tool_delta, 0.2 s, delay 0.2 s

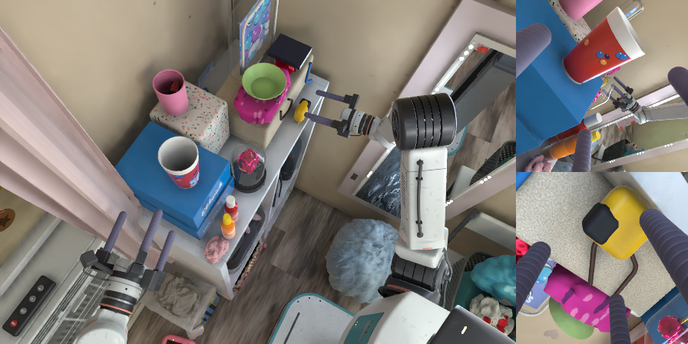R 217 1026 662, -87 21 44, 19 98 -10, 91. L -201 799 220, 24 11 97, 42 -91 0, 116. Camera 1094, 3 92 39, 100 -4 0

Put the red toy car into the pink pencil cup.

R502503536500500500500 L501499501500500500500
